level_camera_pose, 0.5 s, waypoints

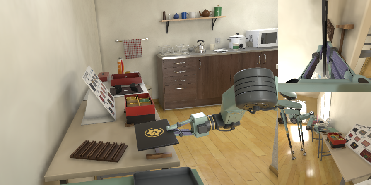R 100 410 822, -99 10 -9, 10 100 0, 11. Base. Camera 1290, -2 28 96, 100 7 0
R525602455401510491510600500011 B500500500

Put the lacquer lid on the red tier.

R523584472400501491501600499000
